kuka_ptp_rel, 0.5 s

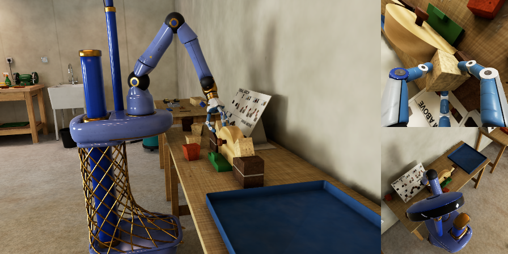R joints 24 31 13 129 -86 38 -30, 435 -216 124, 13 -56 -82, -5 82 -57, 57, tips 0 -34 145, 33 19 146, -32 18 146. Torso joints 584. Base. Camera 56 -1462 453, 17 95 -24, 98 -19 -3

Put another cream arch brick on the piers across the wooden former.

PTP_REL {A1 0.02, A2 -0.38, A3 0.08, A4 -0.03, A5 0.58, A6 0.03, A7 -0.62}
GRIP(63.7)
SET_thumb({thumb_x 0.0, thumb_y -21.0, thumb_z 6.3})
SET_index({index_x 33.9, index_y 15.7, index_z 13.4})
SET_middle({middle_x -32.2, middle_y 13.2, middle_z 12.3})
